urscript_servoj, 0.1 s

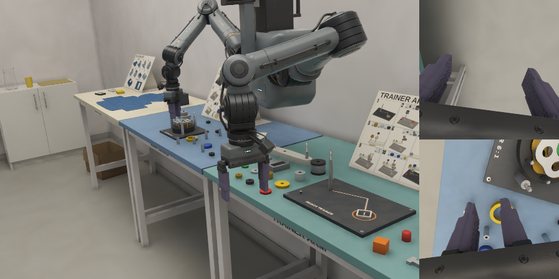R joints -10 128 -14 128 -48 15 0, 325 -449 125, 0 0 -100, -73 -68 0, 30. L joints 1 113 -14 100 -74 20 17, 349 600 172, 0 0 -100, 99 13 0, 94. Torso joints 398. Base. Camera 652 1496 601, -23 -93 -30, -96 26 -7
servoj([-0.1722, 2.2371, -0.2389, 2.2427, -0.8334, 0.2613, 0.0035]) # right
rq_move(173) # right
servoj([0.0227, 1.9709, -0.2383, 1.7397, -1.2935, 0.3557, 0.3012]) # left
rq_move(0) # left
set_torso([0.398])
set_base([0.000, 0.000, 0.0000])

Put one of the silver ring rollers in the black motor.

servoj([-0.3520, 2.2245, -0.0619, 2.2833, -0.8250, 0.1802, 0.1361]) # right
servoj([0.0250, 1.9702, -0.2402, 1.7399, -1.2930, 0.3559, 0.3008]) # left
